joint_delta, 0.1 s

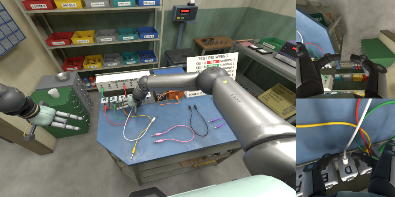R joints 85 16 -109 75 -44 -12 59, 673 1 879, 38 26 -89, -3 96 27, 25, tips 0 -22 129, 23 99 132, 0 20 130, -23 103 129. L joints 117 68 -115 120 -75 1 42, 491 340 1037, 21 -5 -98, 17 99 -1, 21, tips 0 20 129, 23 -101 131, 0 -19 131, -23 -102 129. Torso joints 788. Base. Camera 134 -13 1515, 68 -13 -72, -19 -98 0

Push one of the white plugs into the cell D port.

R500500501501499500501499t500500501i500503497m500500500r500506493 L500500500500500500500501t500500500i500497497m500501500r500500500 B500500500
